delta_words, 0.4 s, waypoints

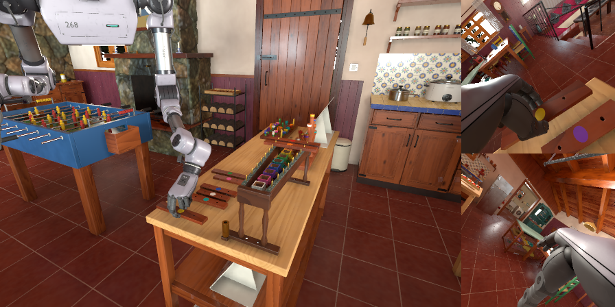R -622 205 589, 16 87 -47, 41 -49 -77, 96, tips 15 -12 123, 26 105 124, 5 106 125, -16 106 122, -40 102 103. L -181 513 724, 0 100 0, 50 0 86, 29, tips 15 -24 124, 22 -68 126, 5 -68 125, -12 -41 57, -27 -39 52. Base. Camera 574, 0 38 92, 100 1 0

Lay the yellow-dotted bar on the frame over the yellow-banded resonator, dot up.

R right 0t500500500r500500500 L right 39 up 93 away 4 ccw 1 close 15t501484496i499509498m500508497r500500500l500499499 B500500500
